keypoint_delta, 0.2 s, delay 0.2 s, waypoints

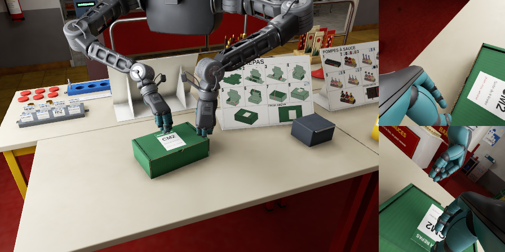R -108 565 929, 5 100 -8, 52 -10 -85, 22, tips 14 22 127, 23 59 125, 6 58 125, -10 40 66. L 21 535 862, -9 87 48, 2 -48 87, 5, tips 16 -30 124, 16 -56 125, 6 -44 73, -10 -40 65. Base. Camera 1474, -1 51 86, 100 3 0

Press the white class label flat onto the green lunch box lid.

R500495500508499488495501509t501513497i500500500m499500501r500500499 L491488567503535423490516430t500493499i500503499m500500500r500500499 B500500500
